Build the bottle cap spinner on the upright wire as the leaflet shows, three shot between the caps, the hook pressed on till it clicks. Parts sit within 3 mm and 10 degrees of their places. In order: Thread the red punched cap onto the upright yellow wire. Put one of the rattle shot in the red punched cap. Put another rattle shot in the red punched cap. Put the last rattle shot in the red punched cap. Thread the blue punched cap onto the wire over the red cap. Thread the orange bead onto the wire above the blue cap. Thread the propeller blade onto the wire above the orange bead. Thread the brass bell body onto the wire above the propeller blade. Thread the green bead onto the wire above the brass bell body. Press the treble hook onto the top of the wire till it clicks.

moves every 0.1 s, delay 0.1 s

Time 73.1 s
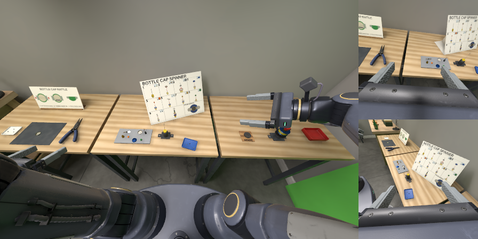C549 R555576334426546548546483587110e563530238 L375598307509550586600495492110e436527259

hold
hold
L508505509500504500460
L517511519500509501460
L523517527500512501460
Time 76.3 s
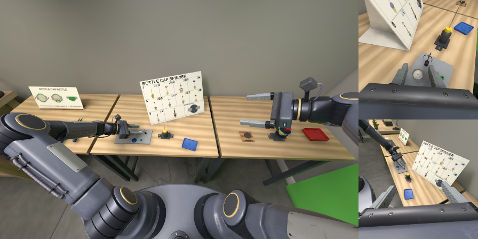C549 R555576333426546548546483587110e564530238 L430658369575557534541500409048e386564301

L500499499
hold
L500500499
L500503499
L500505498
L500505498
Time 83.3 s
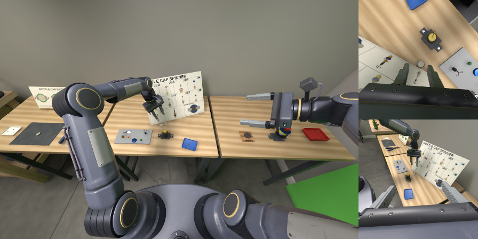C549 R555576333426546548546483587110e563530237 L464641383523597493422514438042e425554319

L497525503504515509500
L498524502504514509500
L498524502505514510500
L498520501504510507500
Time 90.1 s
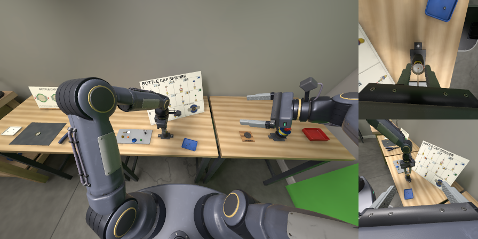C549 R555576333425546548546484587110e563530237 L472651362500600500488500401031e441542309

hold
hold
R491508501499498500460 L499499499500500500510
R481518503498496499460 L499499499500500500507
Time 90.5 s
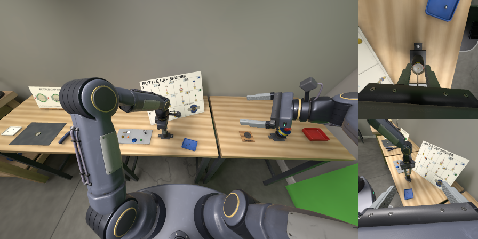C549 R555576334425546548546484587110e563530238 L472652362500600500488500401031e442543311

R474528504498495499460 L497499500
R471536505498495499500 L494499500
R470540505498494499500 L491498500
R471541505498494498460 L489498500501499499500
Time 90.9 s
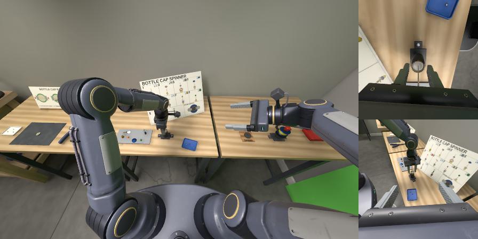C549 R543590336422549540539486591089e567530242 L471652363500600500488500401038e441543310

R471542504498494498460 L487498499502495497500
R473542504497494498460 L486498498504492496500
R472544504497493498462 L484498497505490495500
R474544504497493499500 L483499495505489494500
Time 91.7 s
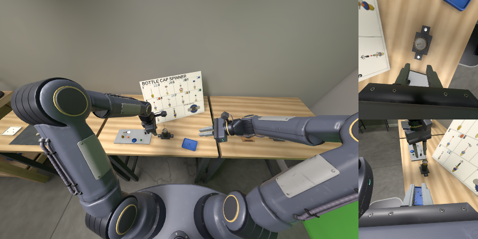C549 R519629341418555519518493598015e580537277 L458651360512598514515512402038e430538301

R476545504497494498500 L482500494506486493500
R477544504497494499500 L482500493507486493500
R480541503498494499500 L482500492507485492500
R484533502498495499500 L483500493507486492500
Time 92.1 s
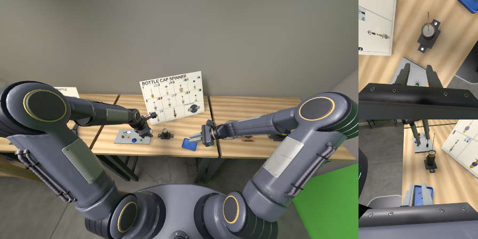C549 R509649343418556508508497600015e582549300 L450651358519594527538518409038e424536294

R488526501498495499500 L482500493507485492500
R493518501499496499500 L483501493507485492500
R497509500499498499500 L483501492507485492500
R499503499 L482501492507485492500
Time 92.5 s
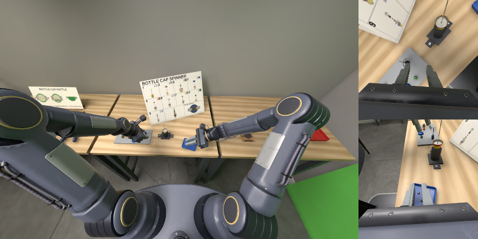C549 R505660344418558501501500600015e580559312 L442652355522588542560521423038e416536288

L483501493507485492500
L483502493507485492500
L483503493506486493500
L483503493506485492500e474513489
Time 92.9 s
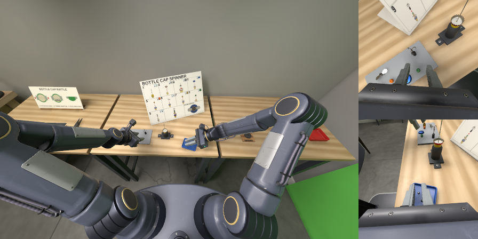C549 R504660344419558501501500600015e580559313 L434653353521581555578520441038e404540282

L485503494507485492500e476513490
L487503494507486493500
L487503494507486493500
L488503495506487493500
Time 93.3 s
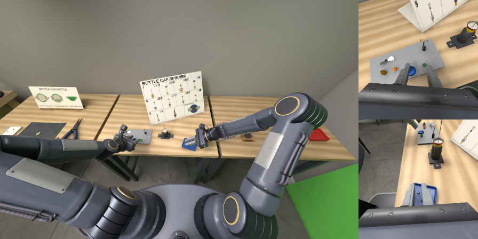C549 R505660345419558501501500600015e580559313 L428654350517572567591515461038e393546277

L490504496506487493500
L492504497506488494500
L493504497505489494500
L495504497505489494500
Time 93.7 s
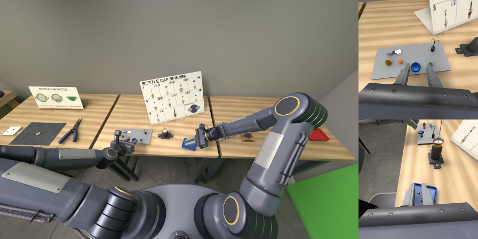C549 R505660345419558501501500600015e580559313 L423656349510564576598507481038e384553276

L497504498505489495500
L498504500504491496500
L500502500503494497500
L500500499
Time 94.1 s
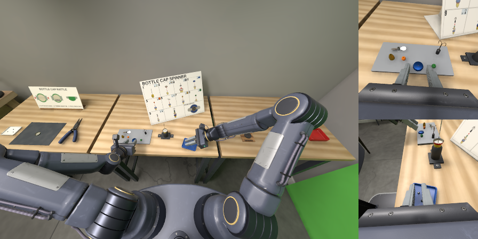C549 R505660345419558501501500600015e580559313 L422658349503559581600500496038e378561279

hold
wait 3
R501499499 L501499499
R501498498
hold
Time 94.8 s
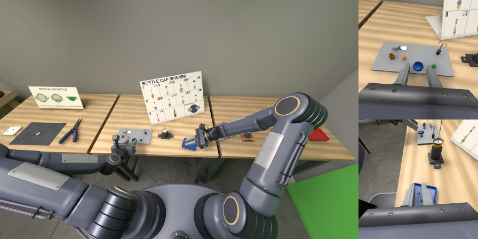C549 R505660344419558501501500600015e580559313 L422658349503558581600500497038e377563279

L501499500
hold
hold
R500501499
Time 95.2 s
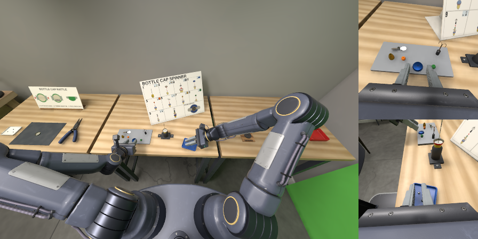C549 R505660344419558501501500600015e580559312 L422658349503558581600500497038e377563280

R500503499
R500504500
R500504500
R500505499
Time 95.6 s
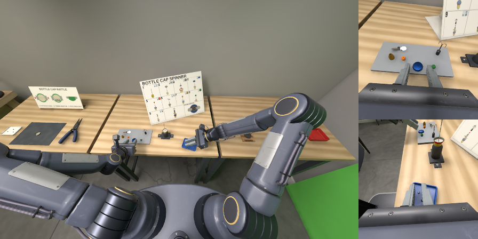C549 R504661344419558501501500600015e580560313 L422658349503558581600500497038e377563280

R500505499
R501505499
R501505499
R501503499
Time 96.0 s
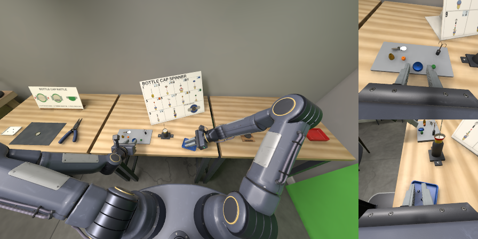C549 R505663344419558501501500600015e580562315 L422658349503558581600500497038e377563280

R500501499
hold
hold
R501500499500500500492
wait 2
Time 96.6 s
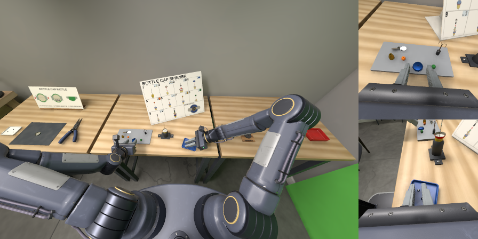C549 R505664344419558501501500600015e581563315 L422658349503558581600500497038e377563280

R500499499
hold
hold
hold
R499486501500499500500 L500499499500500500474
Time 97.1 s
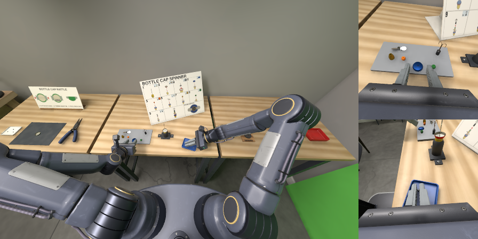C549 R504664344419558501501500600006e581563315 L422658349503558581600500497038e377563280

R496472503500497500500
R486464511500495501500
R474464520500493502500
R465471526500492502500
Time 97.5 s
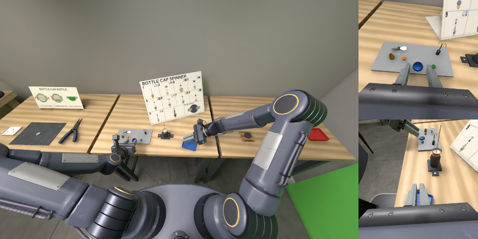C549 R500652348418557496496500600006e576556312 L422658349503558581600500497031e377563280

R461479528500491502500
R461488526500491502500
R463495522500492502500
R472501513500493502500
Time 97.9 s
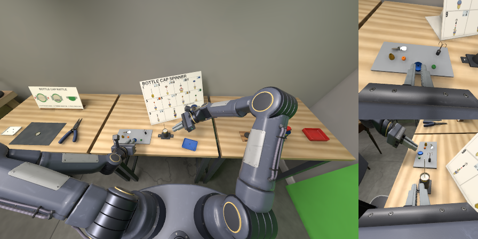C549 R483645360418555485482501598006e564558319 L422658349503558581600500497012e377563279

R481505505500494502500
R491504501
hold
R501499499
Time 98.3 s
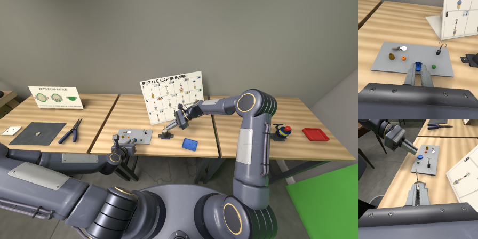C549 R476646363418554479475501597006e557564325 L422658349503558581600500497012e377563279

hold
R500499499 L501500499
R498500499
R496501498
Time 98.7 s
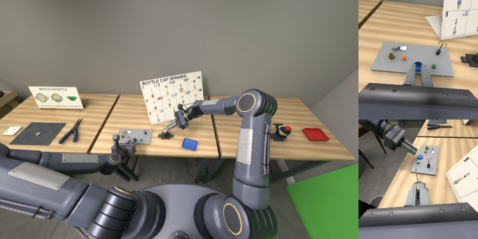C549 R476646363418554479476500597006e557564325 L422658349503558581600500497012e377563279

R496501498
R496502498
R497503498
R497503498
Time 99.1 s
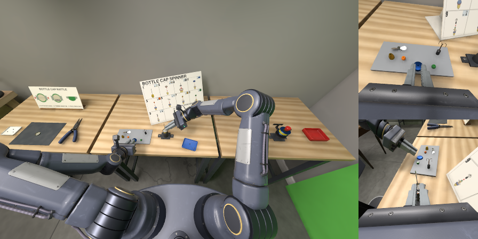C549 R474647363418554479476500597006e556565326 L422658349503558581600500497012e377563279

hold
R500500499
hold
hold
R501499499500500500509
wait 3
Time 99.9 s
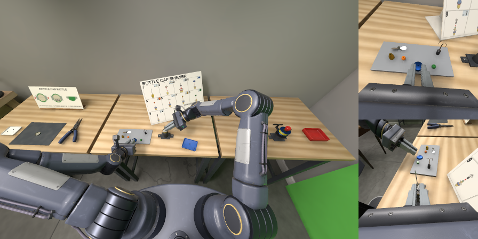C549 R473648363418554479476500597006e555565326 L422658349503558581600500497012e377563279

hold
hold
R502499499
R509496499501501500500
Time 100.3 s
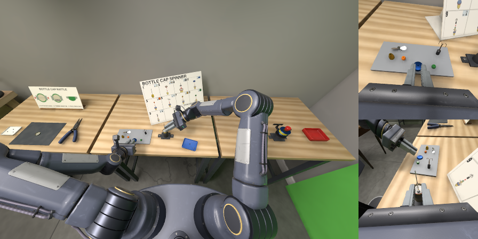C549 R473648363418554479476500597015e555565326 L422658349503558581600500497012e377563279

R519494499501502500500
R530496495500504500500
R539501488500507499500
R542505482500509499500
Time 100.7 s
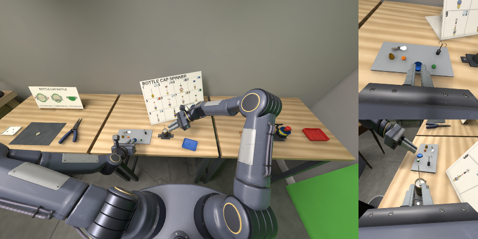C549 R481647362418554482479500598015e561562323 L422658349503558581600500497012e377563279

R541509480500509498500
R539512480500509498500
R538514479500509498500 L500499499
R532515481500509499500
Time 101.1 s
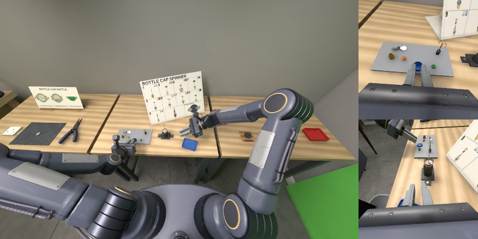C549 R498651354417556494493500600015e573557315 L422658349503558581600500497012e377563279

R525515484500509499500
R516515489500508498500
R509513493500506498500
R503507497500503499500
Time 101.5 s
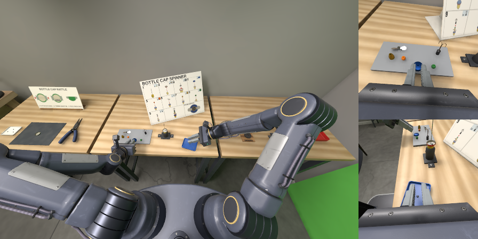C549 R509657347419558506507500600015e581557310 L422658349503558581600500497012e377563279

R501502499
hold
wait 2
R500501499
R500504499
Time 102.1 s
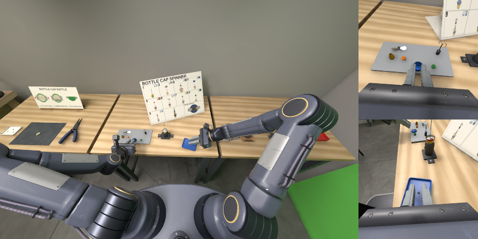C549 R510660346419558508510500600015e583558310 L422658349503558581600500497012e377563279

R500505499
R499505499
R499504499
R500504499
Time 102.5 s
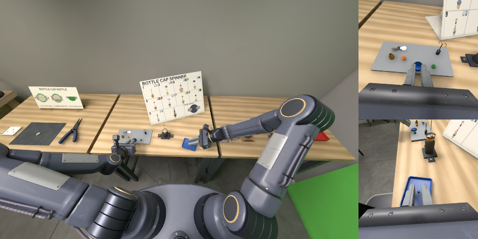C549 R510662346419558508509500600015e583560311 L422658349503558581600500497012e377563279

R501505499
R501505499
hold
R500500499
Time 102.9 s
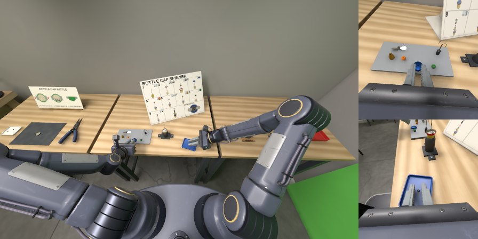C549 R510664346419558508510500600015e584562312 L422658349503558581600500497012e377563279

hold
hold
R500500499500501500492
hold
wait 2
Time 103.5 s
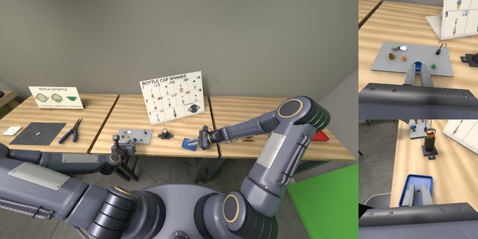C549 R510664346419559508510500599015e584562313 L422658349503558581600500497012e377563279

hold
hold
hold
hold
R500488500
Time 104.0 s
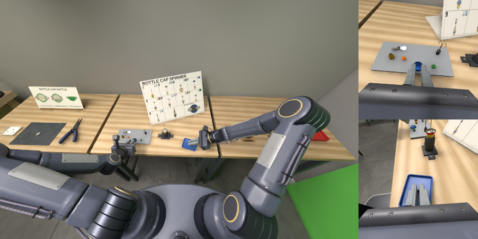C549 R510664346419559508510500599006e584562313 L422658349503558581600500497012e377563279

R498475500500500501500
R491464502500501501500
R484459505500501501500
R476459509500501501500
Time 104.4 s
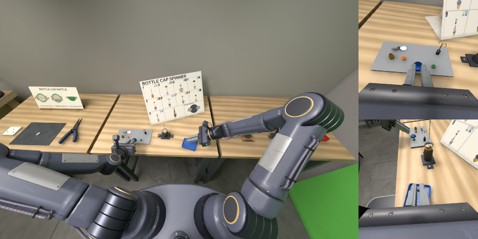C549 R507653347419558509511500599006e581555308 L422658349503558581600500497012e377563279

R469463512500502502500
R464468513501502502500
R461472515501502502500
R460476515500502501500
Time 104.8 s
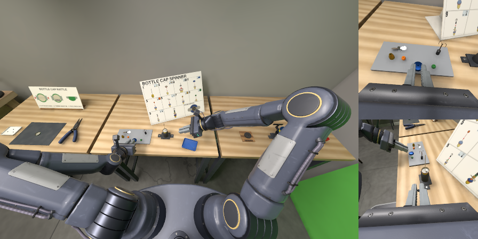C549 R493637353418556511514500599006e574547303 L422658349503558581600500497012e377563279

R459480515500503501500
R462487514501502502500
R467493512501502502500
R477499509
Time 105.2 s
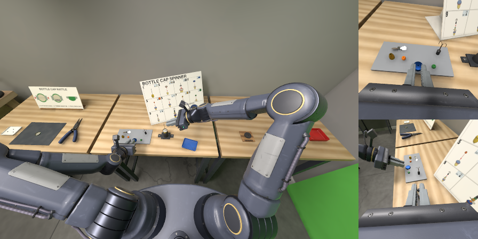C549 R476630360417555514517500599006e565547307 L422658349503558581600500497012e377563279

R485503505500502501500
R493503502
hold
hold
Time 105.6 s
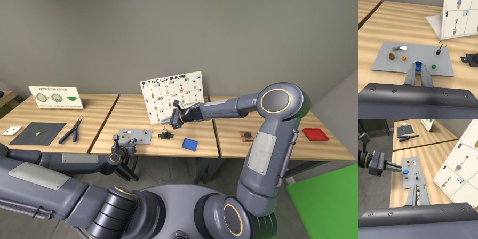C549 R470631363417554516519500598006e561549311 L422658349503558581600500497012e377563279

hold
hold
hold
R502500499
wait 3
R501500499
R500502499
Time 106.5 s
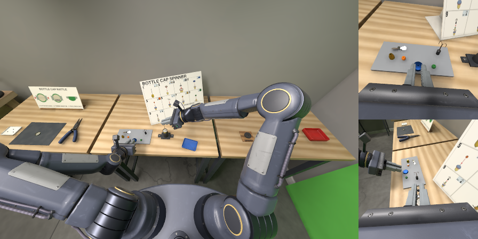C549 R470632363417554516519500598006e561549311 L422658349503558581600500497012e377563279

R500504499
R501505499
R501505499
R501504499
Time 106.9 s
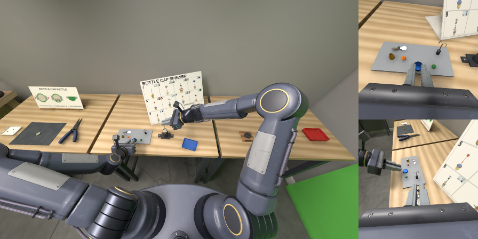C549 R470633363417554516519500598006e561550312 L422658349503558581600500497012e377563279

R501503499
hold
hold
hold
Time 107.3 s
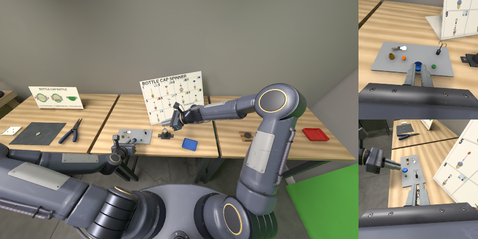C549 R470635363417554516519500598006e562551313 L422658349503558581600500497012e377563279

R501509499
R501519499
R501524499
R501523499
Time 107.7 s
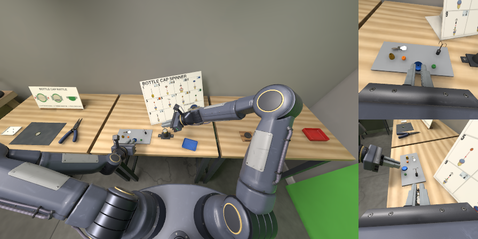C549 R470639363417554516519500598006e562554316 L422658349503558581600500497012e377563279

R500518499
R501511499
R501505499
hold
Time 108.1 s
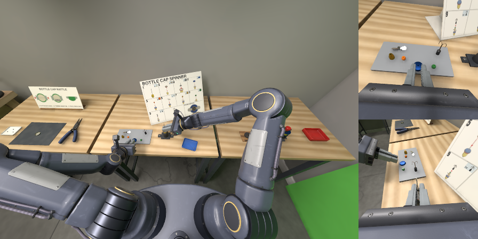C549 R470647363417554516519500598006e564561321 L422658349503558581600500497012e377563279

hold
hold
hold
R501499499500500500507
